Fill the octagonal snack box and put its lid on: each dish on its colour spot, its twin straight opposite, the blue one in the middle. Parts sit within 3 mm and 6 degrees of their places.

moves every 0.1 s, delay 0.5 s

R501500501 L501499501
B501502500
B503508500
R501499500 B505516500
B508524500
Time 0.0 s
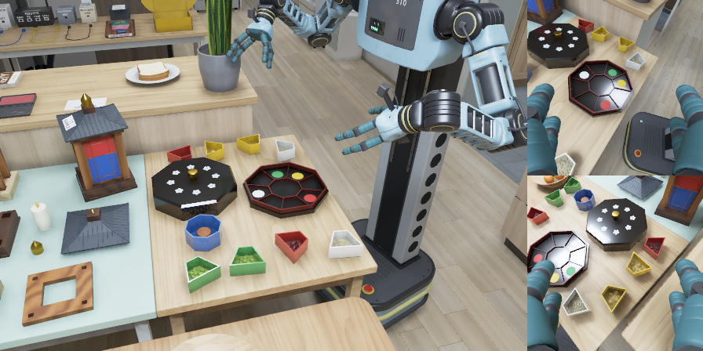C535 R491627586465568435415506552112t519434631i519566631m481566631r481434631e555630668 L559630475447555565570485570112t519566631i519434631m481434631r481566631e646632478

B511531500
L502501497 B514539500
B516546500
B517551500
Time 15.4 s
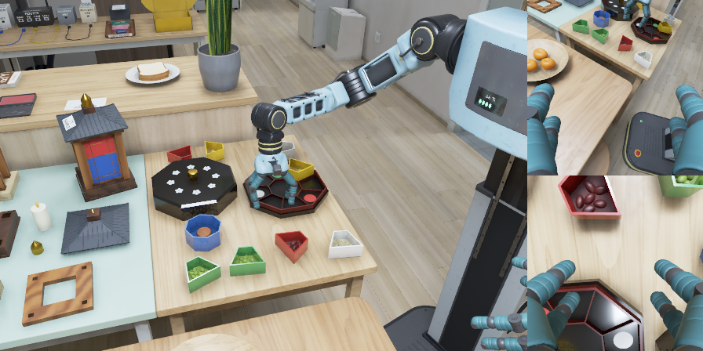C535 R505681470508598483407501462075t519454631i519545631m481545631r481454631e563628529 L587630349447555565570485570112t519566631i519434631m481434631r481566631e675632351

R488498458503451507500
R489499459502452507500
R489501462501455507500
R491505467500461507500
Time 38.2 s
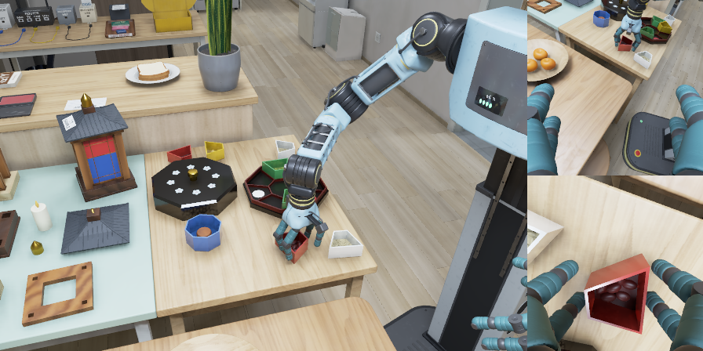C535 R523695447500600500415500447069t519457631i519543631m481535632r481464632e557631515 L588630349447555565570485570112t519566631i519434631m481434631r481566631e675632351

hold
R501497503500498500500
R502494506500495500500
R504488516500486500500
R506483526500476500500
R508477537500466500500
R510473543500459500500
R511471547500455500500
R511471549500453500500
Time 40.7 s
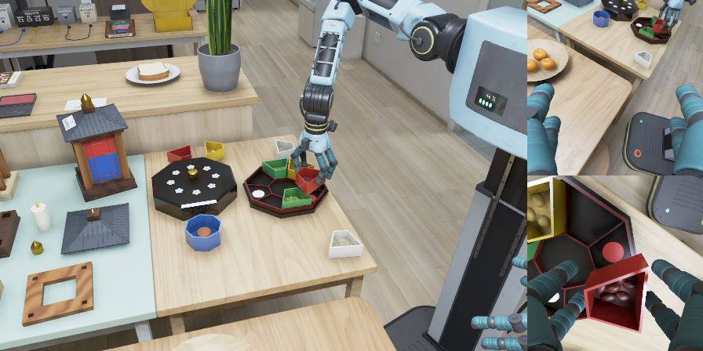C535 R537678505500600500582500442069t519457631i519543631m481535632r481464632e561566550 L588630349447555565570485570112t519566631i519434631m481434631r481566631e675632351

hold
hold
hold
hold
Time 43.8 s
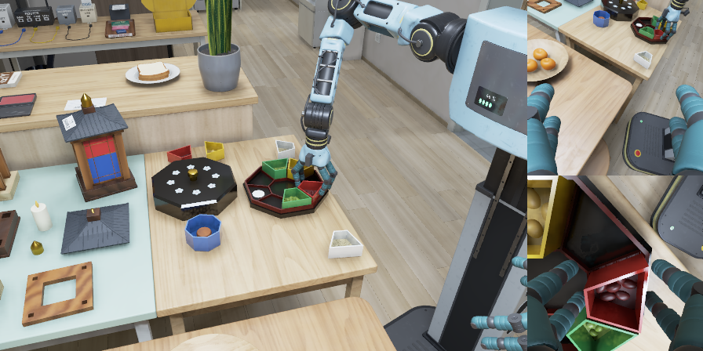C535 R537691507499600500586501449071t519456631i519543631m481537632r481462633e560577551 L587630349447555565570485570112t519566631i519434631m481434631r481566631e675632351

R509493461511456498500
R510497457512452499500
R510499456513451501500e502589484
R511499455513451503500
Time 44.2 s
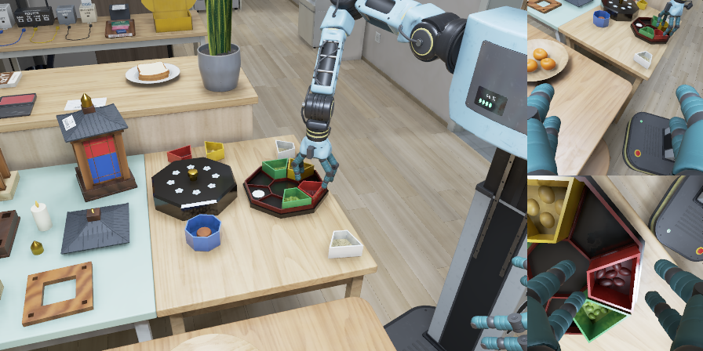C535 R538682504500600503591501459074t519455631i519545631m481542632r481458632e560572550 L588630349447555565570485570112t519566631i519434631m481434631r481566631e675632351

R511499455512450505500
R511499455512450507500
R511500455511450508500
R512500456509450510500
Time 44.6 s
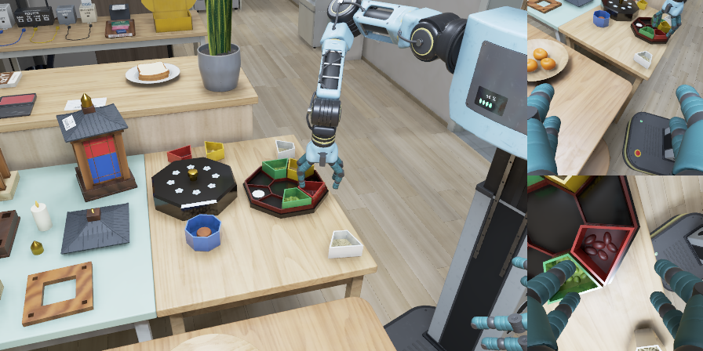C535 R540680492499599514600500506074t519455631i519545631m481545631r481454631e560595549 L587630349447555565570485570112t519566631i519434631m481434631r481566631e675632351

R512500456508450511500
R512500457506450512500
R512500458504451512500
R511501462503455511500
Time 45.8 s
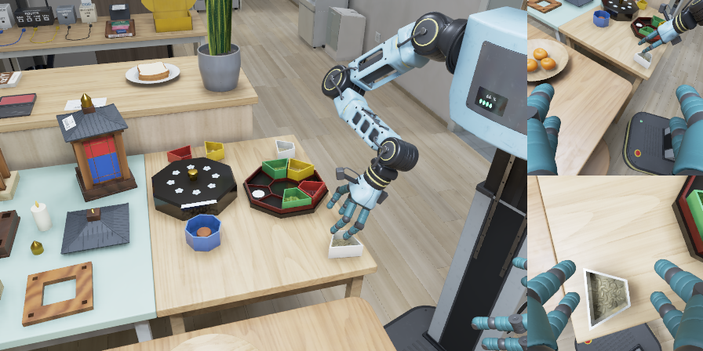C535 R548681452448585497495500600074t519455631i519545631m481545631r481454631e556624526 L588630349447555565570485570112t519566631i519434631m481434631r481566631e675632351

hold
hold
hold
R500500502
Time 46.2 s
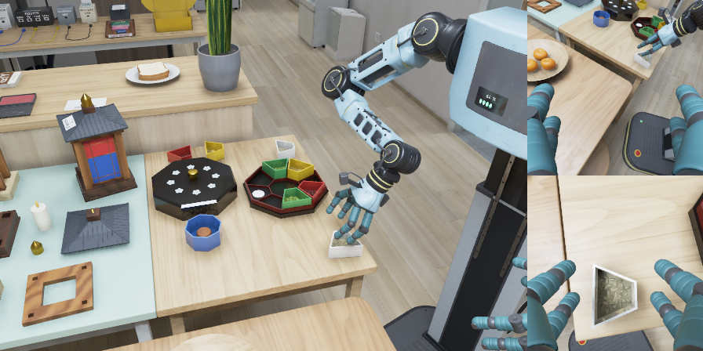C535 R548682451447585496491500600074t519455631i519545631m481545631r481454631e556624526 L588630349447555565570485570112t519566631i519434631m481434631r481566631e675632351

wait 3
R501505500t500503500i500497500m500497500r500503500
R501512500499500500500t500507500i500489500m500489500r500511500
R501520500t500502500i500498500m500498500r500503500
R501525500t500510499i500485499m500485499r500515499
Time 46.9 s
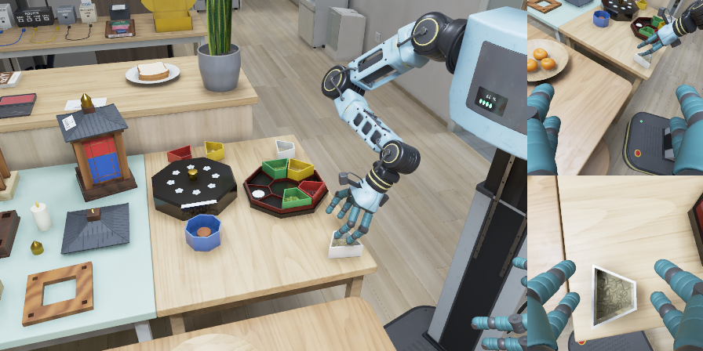C535 R548682451447585496491500600074t519455631i519545631m481545631r481454631e556624526 L588630349447555565570485570112t519566631i519434631m481434631r481566631e675632351

R501524500t500498500i500503500m500503500r500497500
R501519500
R501512500
Rm500504500r500496500
hold
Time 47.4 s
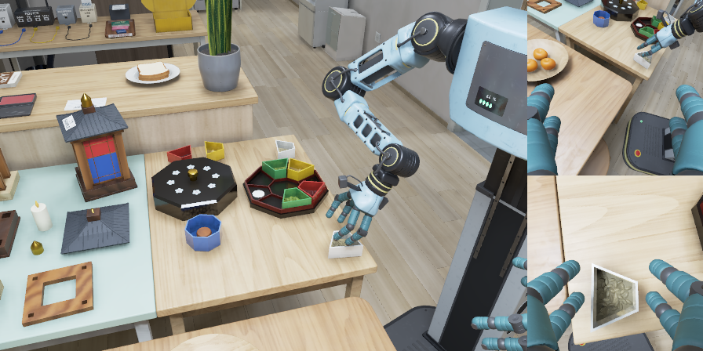C535 R548686451447585495491500600064t519459631i519540631m481540631r481460631e557625526 L588630349447555565570485570112t519566631i519434631m481434631r481566631e675632351

hold
hold
Rm500486500r500514500
hold
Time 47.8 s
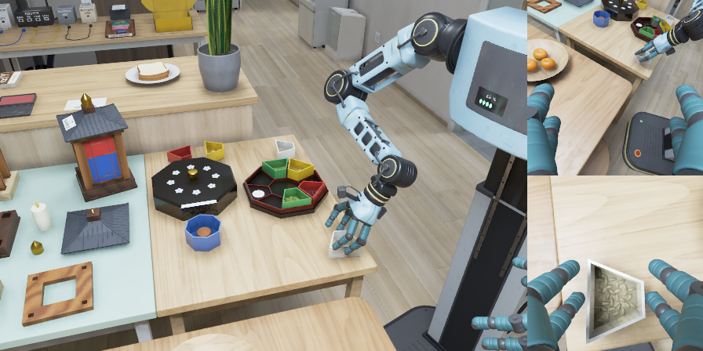C535 R548692451447585495491500600067t519458631i519541631m481541631r481458631e558627525 L588630349447555565570485570112t519566631i519434631m481434631r481566631e675632351

hold
Rm500487499r500512499
Rm500483498r500517498
Rm500484498
hold
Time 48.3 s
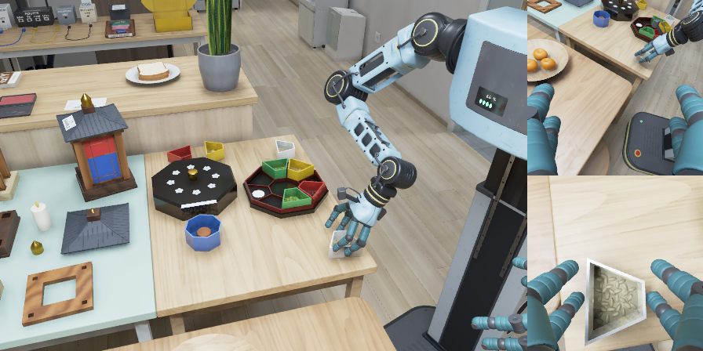C535 R548692451447585495491500600068t519458631i519542631m481536632r481464632e558627525 L588630349447555565570485570112t519566631i519434631m481434631r481566631e675632351

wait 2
R498496504500501500500
R495492508500504500500
R486484518500511500500
R476478528500519500500
R466471540500528500500
R459468547500533501500
R455468552500536501500
R453471553500537501500
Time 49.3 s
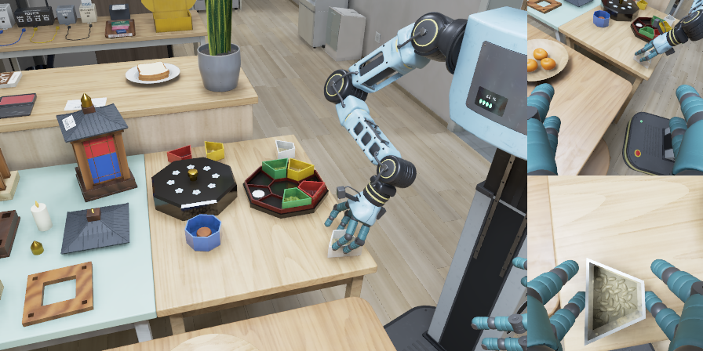C535 R547691452447585496493500600068t519458631i519542631m481535632r481464632e557625526 L588630349447555565570485570112t519566631i519434631m481434631r481566631e675632351

R453478554501538500500
R453484554501538500500
R453491555501538500500
R453495555500537500500
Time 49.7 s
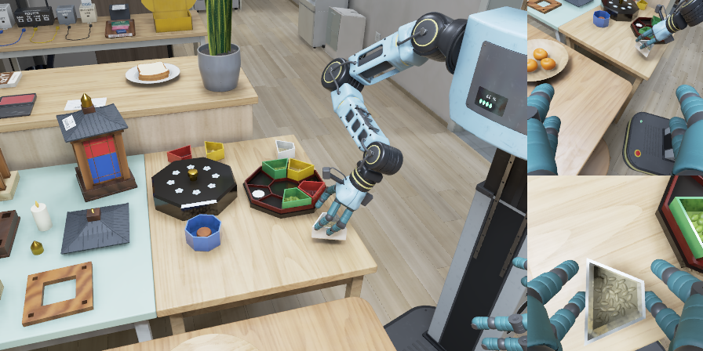C535 R537682465449585511523501597068t519458631i519542631m481535632r481464632e555617533 L588630349447555565570485570112t519566631i519434631m481434631r481566631e675632351

R453498555500537501500
R453500554500537501500
R457506550500534501500
R462514544500530500500
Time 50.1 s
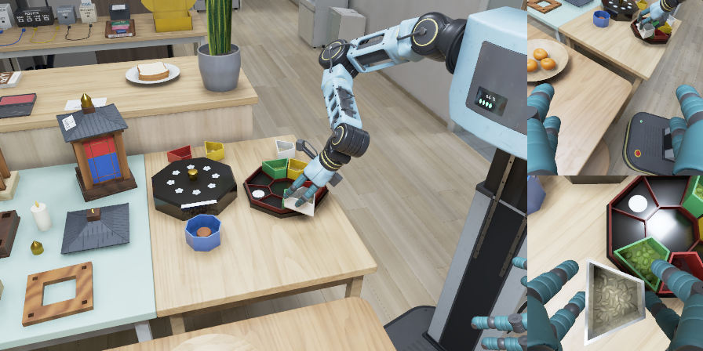C535 R522676483458585532560500580068t519458631i519542631m481535632r481464632e554608539 L588630349447555565570485570112t519566631i519434631m481434631r481566631e675632351

R473519532500522500500
R483519520501514501500
R493514510
hold
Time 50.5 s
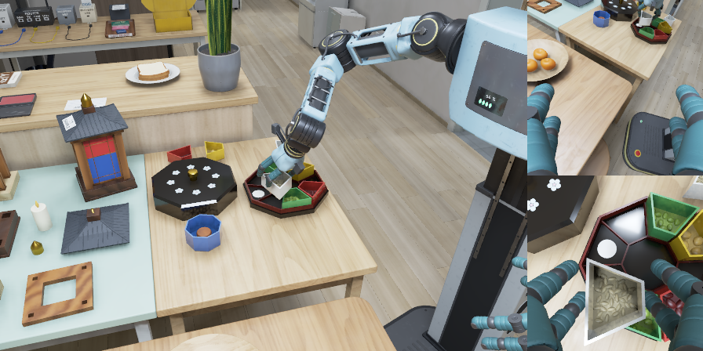C535 R507676501475585546588500548068t519458631i519542631m481535632r481464632e553605540 L588630349447555565570485570112t519566631i519434631m481434631r481566631e675632351

hold
hold
hold
hold
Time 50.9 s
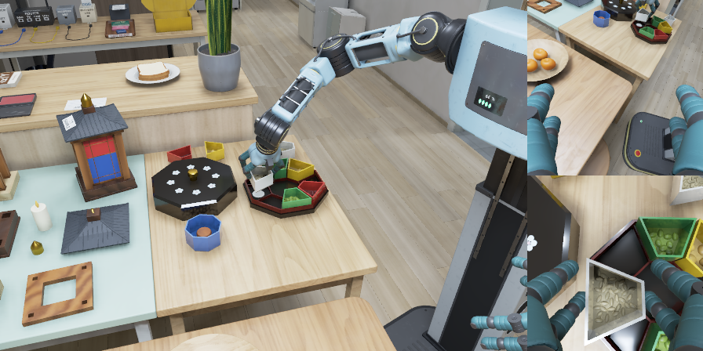C535 R498682512487585551597500525068t519458631i519542631m481535632r481464632e552608537 L587630349447555565570485570112t519566631i519434631m481434631r481566631e675632351

hold
R501499499
hold
hold
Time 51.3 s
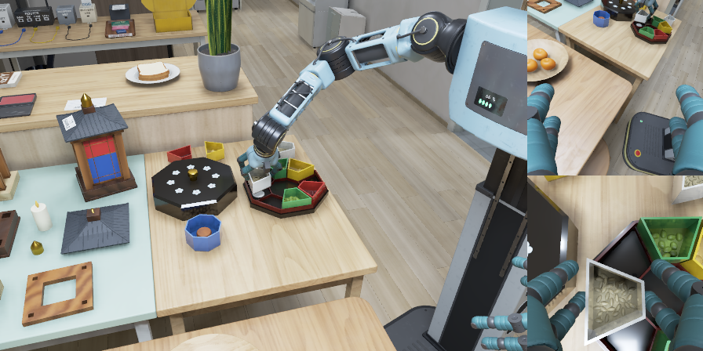C535 R498683512487585552597500525068t519458631i519542631m481535632r481464632e552608537 L587630349447555565570485570112t519566631i519434631m481434631r481566631e675632351

hold
R501501499499500500500
R502504498
R502510498
R502514499
R501516500
R501514500
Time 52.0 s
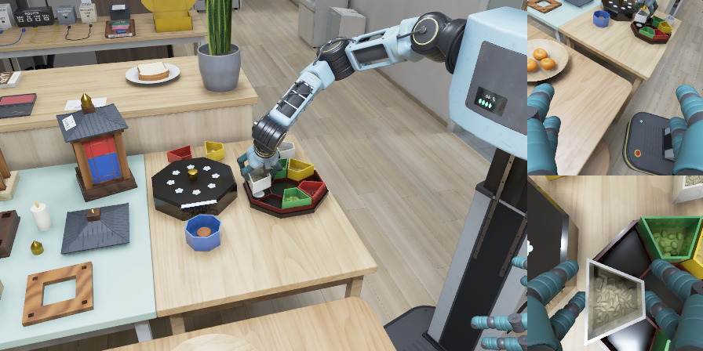C535 R498683512487585552597500525068t519458631i519542631m481535632r481464632e552609537 L587630349447555565570485570112t519566631i519434631m481434631r481566631e675632351

R501511500
R501507500
R501504500
hold
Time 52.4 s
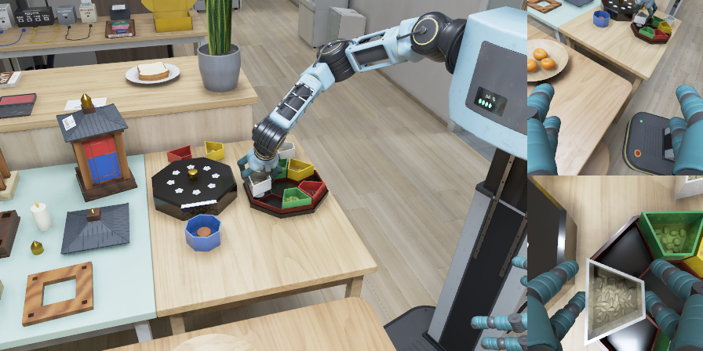C535 R498686511487585551597500525068t519458631i519542631m481535632r481464632e553611536 L587630349447555565570485570112t519566631i519434631m481434631r481566631e675632351

hold
hold
Rm500488499r500512499
R501498500m500496500r500504500
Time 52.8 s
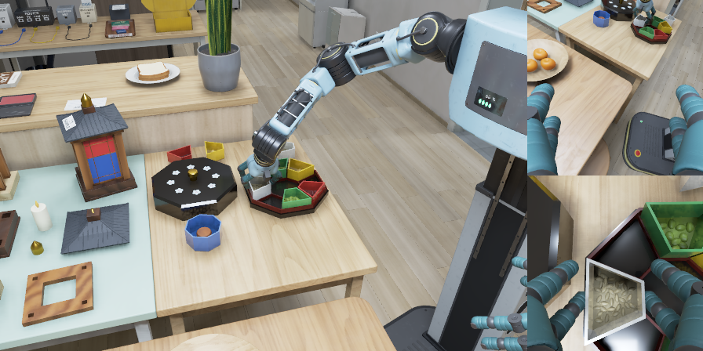C535 R498690511487585551597500525068t519458631i519542631m481535632r481464632e553612535 L587630349447555565570485570112t519566631i519434631m481434631r481566631e675632351

R501493500t500499500i500501500m500501500r500499500
R499487499t500496500i500504500m500503500r500497500
R495473497501501500500m500504500r500496500
R490462494502502500500t500498500i500502500
R485456490503502501500m500503500r500496500
R481459487503502501500m500506499r500494499
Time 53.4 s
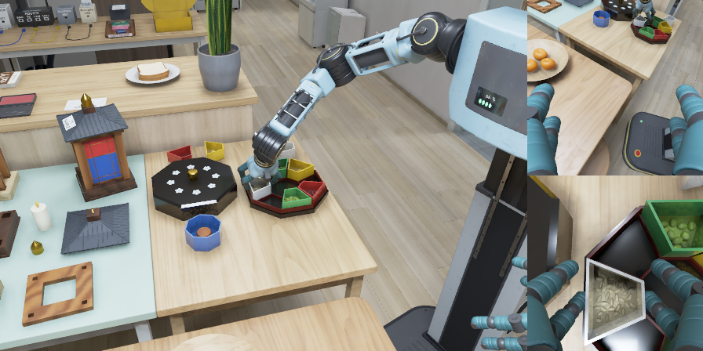C535 R498690511487585551597500525068t519458631i519542631m481536632r481464632e553612535 L587630349447555565570485570112t519566631i519434631m481434631r481566631e675632351

R480473487503502501500
R481488488503502500500r500496499
R486500492
R492506494502501500500
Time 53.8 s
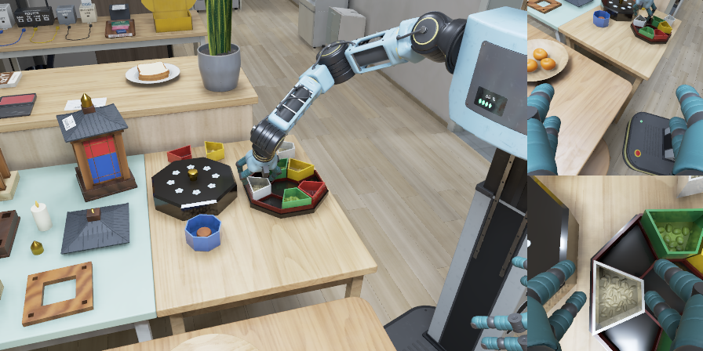C535 R496681510487584552597500524075t519454631i519545631m481540632r481460632e551609534 L588630349447555565570485570112t519566631i519434631m481434631r481566631e675632351

R497506497i500501500
hold
hold
hold
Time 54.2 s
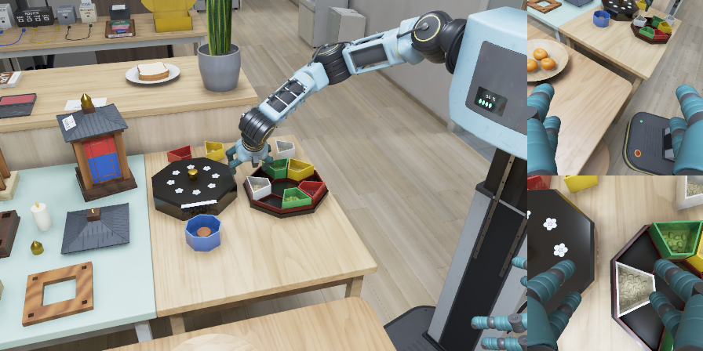C535 R489673506489583555598499521074t519454631i519545631m481545631r481455631e547611528 L587630349447555565570485570112t519566631i519434631m481434631r481566631e675632351

B500499500
B498494500
B495484500
B490472500
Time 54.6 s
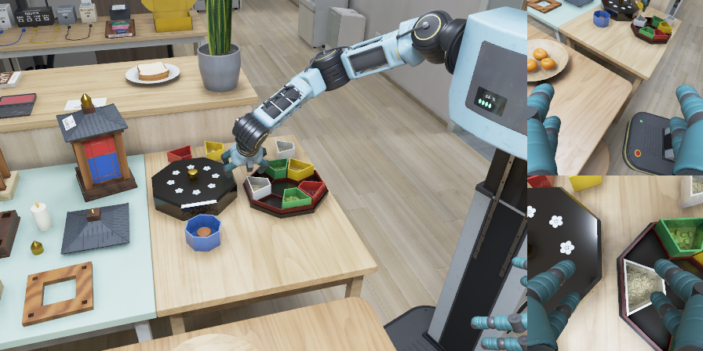C535 R488675505489582556598499521075t519454631i519546632m481545631r481455631e547612526 L588630349447555565570485570112t519566631i519434631m481434631r481566631e675632351

B487461500
B484452500
B482445501
R500500501 B480440501
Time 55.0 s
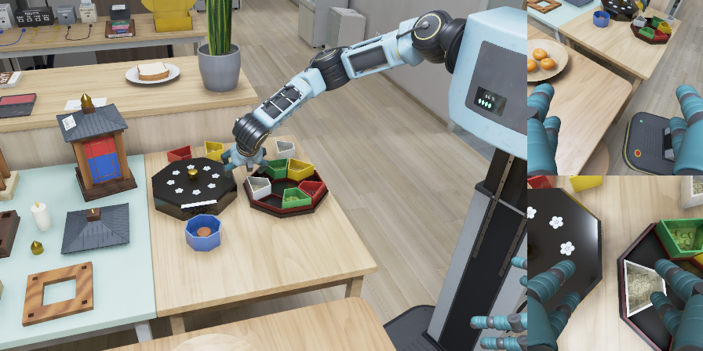C535 R487675506488582557598499521075t519454631i519546632m481545631r481455631e546612529 L587630350447554565570485570112t519566631i519434631m481434631r481566631e674632354

B479438501
B479438500
B479440500
B481444500
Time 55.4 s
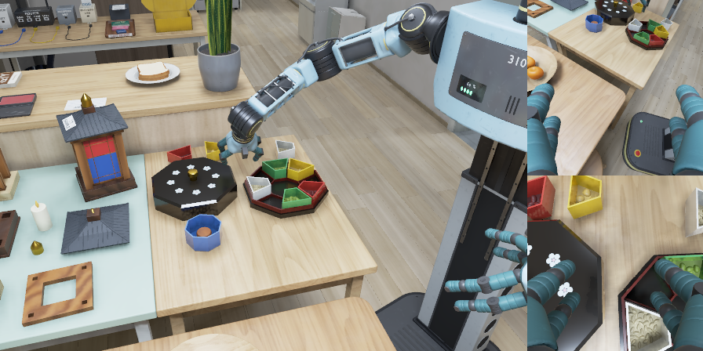C535 R482675527488582556598499521075t519454631i519546632m481545631r481455631e542612549 L582630371447555565570485570112t519566631i519434631m481434631r481566631e670632373

B483451501
B487460501
B490470500
B494481500
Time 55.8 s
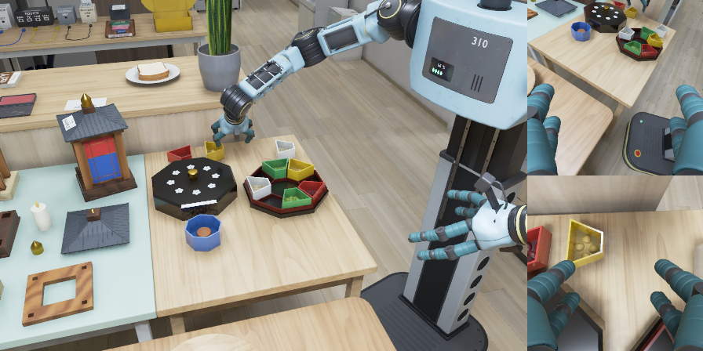C535 R476675554488582556598499521075t519454631i519546632m481545631r481455631e535612575 L576630398447555565570485570112t519566631i519434631m481434631r481566631e664632400

hold
hold
hold
hold
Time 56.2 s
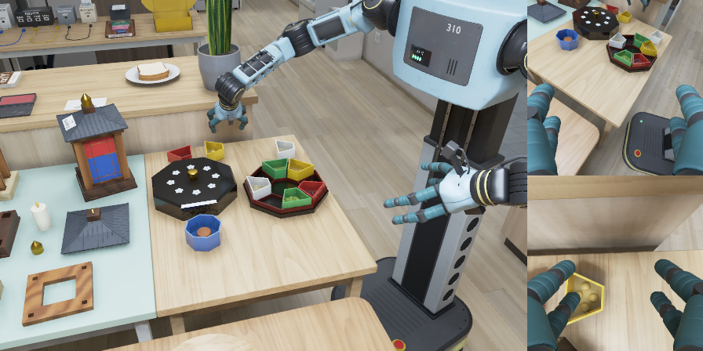C535 R471675572488582556598499521075t519454631i519546632m481545631r481455631e531612593 L572630417447555564570485570112t519566631i519434631m481434631r481566631e659632418

hold
R500500502m500499500r500501500
R497500499t500503500i500496500m500494500r500505500
R492500494500501500500t500514499i500479498m500478498r500521498
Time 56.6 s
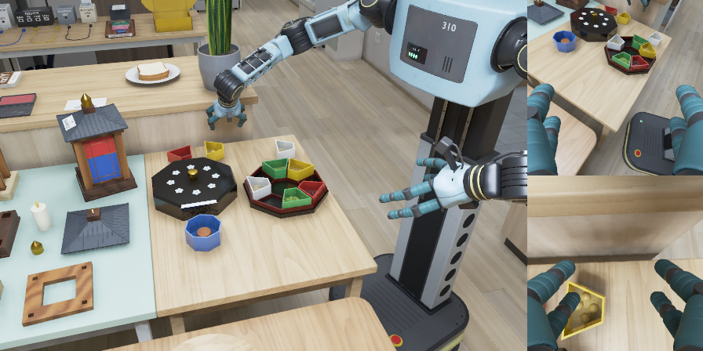C535 R471675572488582556598499521075t519454631i519546632m481545631r481455631e530612595 L572630417447555565570485570112t519566631i519434631m481434631r481566631e659632420

R482506487500502500500t500504500i500493500m500493500r500507500
R474513481t500499500i500502500m500503500r500497500
R474518482500502501500
R480518486
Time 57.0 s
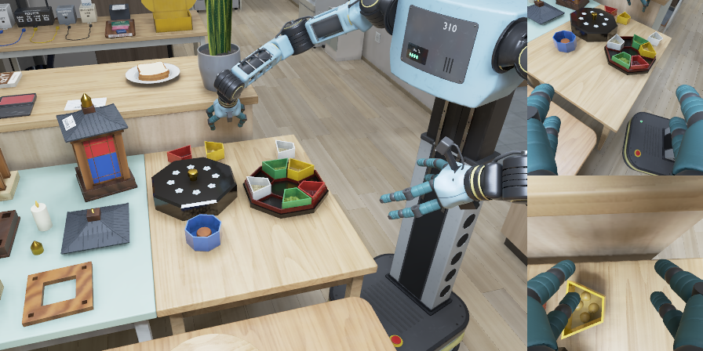C535 R471675573488582556598499521074t519455631i519545632m481544631r481456631e530612595 L571630418447555565570485570112t519566631i519434631m481434631r481566631e659632420

R489512492500501501500m500504500
R496506497
hold
hold
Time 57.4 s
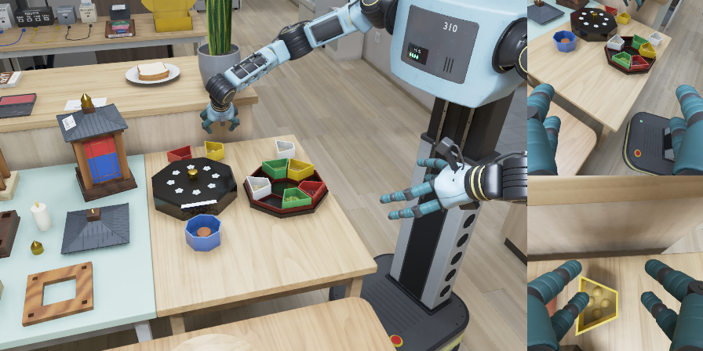C535 R463678569490582556598499519065t519459631i519540632m481539631r481460631e527615585 L571630418447555565570485570112t519566631i519434631m481434631r481566631e659632420

hold
hold
R501506500
R501513499
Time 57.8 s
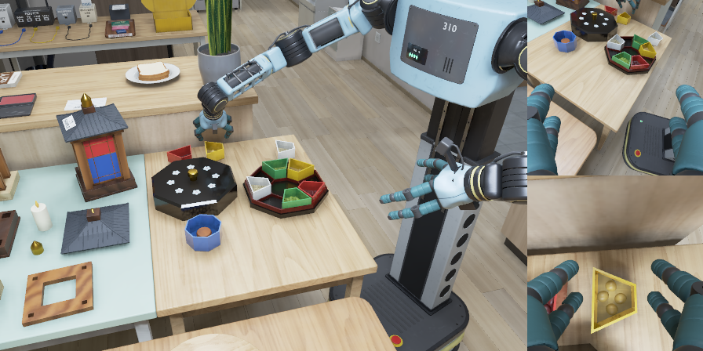C535 R461682567490582557598499518068t519458631i519542632m481542631r481458631e526616579 L572630418447555565570485570112t519566631i519434631m481434631r481566631e659632420

R500521499
R500524499
R500523500499500501500
R501518500
R502511500
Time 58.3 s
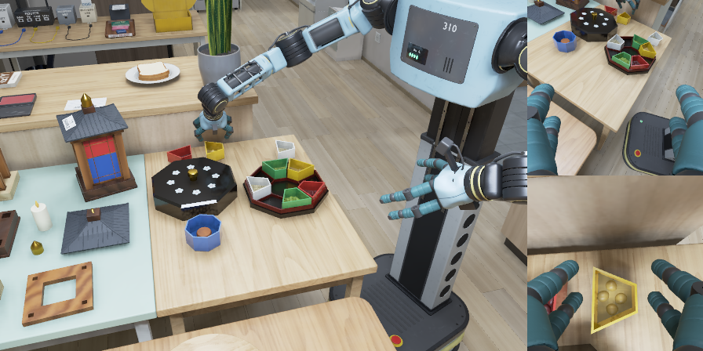C535 R460683566490582557598500518068t519458631i519542632m481543631r481457631e526616578 L572630418447555565570485570112t519566631i519434631m481434631r481566631e659632420

hold
hold
R501500501
hold
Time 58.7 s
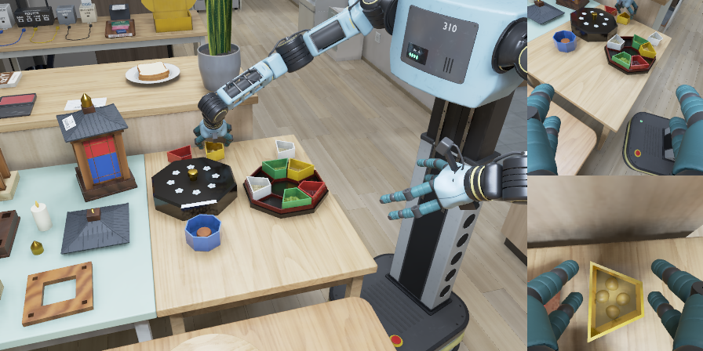C535 R460691566490582556598500518069t519458631i519542632m481543631r481457631e526618574 L571630418447555565570485570112t519566631i519434631m481434631r481566631e659632420

hold
Rm500486500r500514500
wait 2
Rm500487499r500512499
Rm500483498r500517498
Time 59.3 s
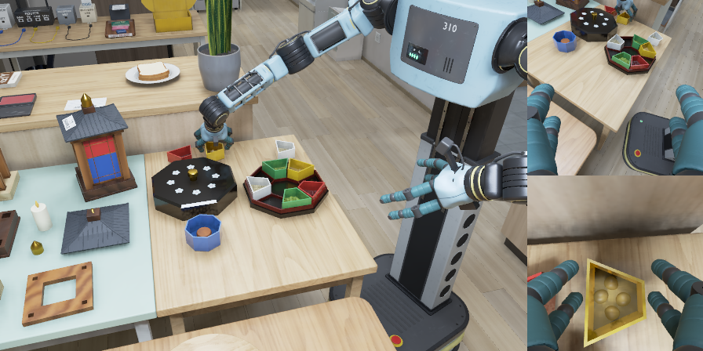C535 R460692566490582556598500518069t519458631i519542632m481542631r481458631e527619573 L572630418447555565570485570112t519566631i519434631m481434631r481566631e659632420

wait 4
R501491500
R501481499500499500500
R505467494500498500500
R511456487500495500500
R521455472500490500500
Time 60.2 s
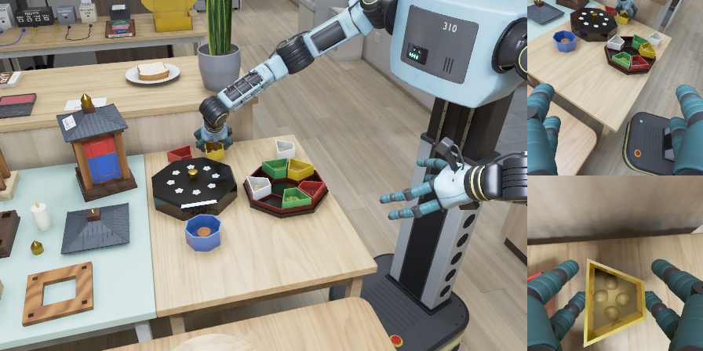C535 R460692566490582556598500518069t519458631i519542632m481535632r481465632e527619573 L572630418447555565570485570112t519566631i519434631m481434631r481566631e659632420

R531460458500484500500
R541473445501480500500
R546485437501477499500
R549494433501476499500
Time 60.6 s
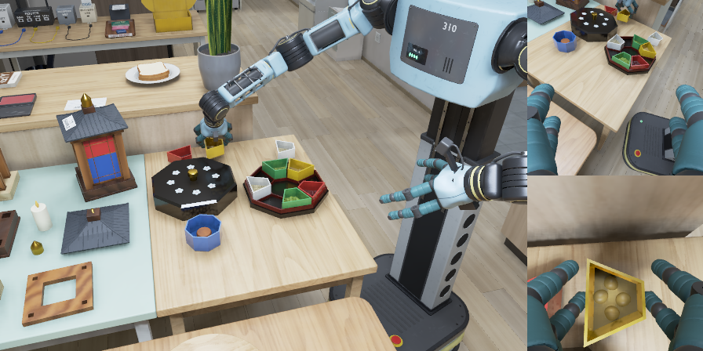C535 R461684564488582556598500520069t519458631i519543632m481535632r481465632e526617578 L571630418447555565570485570112t519566631i519434631m481434631r481566631e659632420

R550498431500475499500
R550500431500475499500
R550499431499475499500
R550499431500475500500
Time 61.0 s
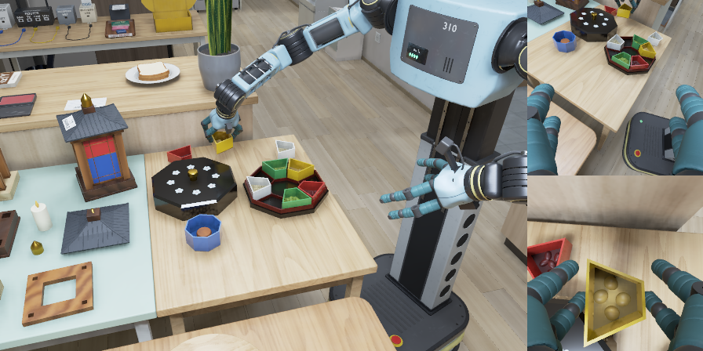C535 R472674549477582552592501539069t519458631i519543631m481535632r481465632e527616582 L572630418447555565570485570112t519566631i519434631m481434631r481566631e659632420

R549500433500475500500
R545503438500477500500
R539507446499480499500
R529511461499485499500
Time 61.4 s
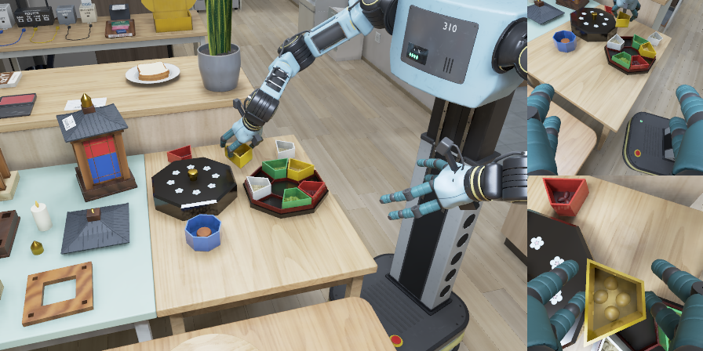C535 R486674526464582545578500563069t519458631i519543632m481535632r481465632e528621575 L572630418447555565570485570112t519566631i519434631m481434631r481566631e659632420

R519513476499490500500
R510510489
R504505496
hold
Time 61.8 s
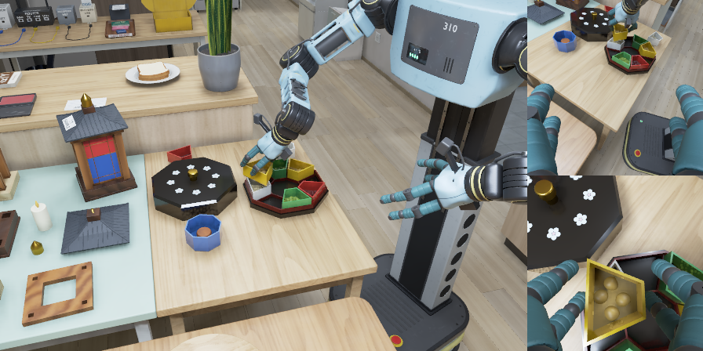C535 R501674505453582534559500581069t519458631i519543631m481535632r481465632e530624563 L572630417447555565570485570112t519566631i519434631m481434631r481566631e659632420

hold
hold
R501502501
R501505500
